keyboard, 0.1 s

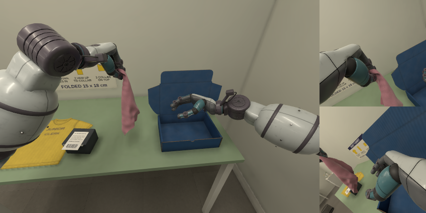R 84 382 516, -91 31 -29, -30 1 95, 56, tips 22 20 153, 30 96 155, 6 96 154. L -152 202 512, 24 85 47, -7 49 -87, 0, tips 19 -48 153, 31 -60 154, 6 -59 153. Base. Head -5 35. Camera 1382, 0 57 82, 100 0 0

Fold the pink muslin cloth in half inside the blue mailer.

-
